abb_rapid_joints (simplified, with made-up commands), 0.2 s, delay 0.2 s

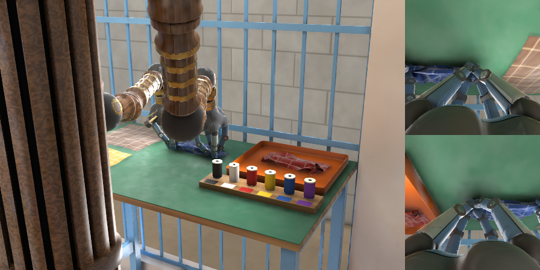R joints -34 23 11 75 -9 -86 -22, 698 44 7, 21 0 -98, 68 72 15, 0, tips 0 -4 181, 9 4 177, -2 14 175, -10 3 180. L joints -51 23 66 89 -18 -86 -61, 696 225 7, 21 0 -98, -70 70 -15, 0, tips 0 7 182, 10 -1 184, -1 -11 184, -10 -1 182. Torso joints 515. Base. Camera -643 -750 618, 80 50 -33, 52 -85 -2
T_ROB_R: MoveAbsJ [-34.4,22.6,10.5,75.0,-9.1,-85.9,-21.8], v10, fine, tool0;
T_ROB_R: g_MoveTo 0.0;
T_ROB_R: Set_thumb [0.0,-4.4,181.0];
T_ROB_R: Set_index [8.8,4.5,177.0];
T_ROB_R: Set_middle [-2.2,14.5,174.7];
T_ROB_R: Set_ring [-10.3,3.2,180.0];
T_ROB_L: MoveAbsJ [-50.5,23.3,66.5,88.6,-17.9,-85.9,-61.2], v10, fine, tool0;
T_ROB_L: g_MoveTo 0.0;
T_ROB_L: Set_thumb [0.0,6.9,182.3];
T_ROB_L: Set_index [9.8,-1.0,183.6];
T_ROB_L: Set_middle [-1.1,-10.9,184.1];
T_ROB_L: Set_ring [-10.0,-1.3,182.1];
Set_torso [514.6];
Set_base [0.0,0.0,0.0];

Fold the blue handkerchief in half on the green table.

T_ROB_R: g_MoveTo 44.0;
T_ROB_R: Set_thumb [0.0,-33.0,179.1];
T_ROB_R: Set_index [33.7,0.1,178.7];
T_ROB_R: Set_middle [0.1,35.1,179.0];
T_ROB_R: Set_ring [-34.6,-0.2,179.3];
T_ROB_L: MoveAbsJ [-50.5,23.4,66.4,88.6,-18.0,-85.9,-61.3], v10, fine, tool0;
T_ROB_L: g_MoveTo 41.6;
T_ROB_L: Set_thumb [0.0,32.6,179.7];
T_ROB_L: Set_index [33.7,-0.2,180.1];
T_ROB_L: Set_middle [0.2,-34.1,179.2];
T_ROB_L: Set_ring [-32.8,-0.3,180.1];
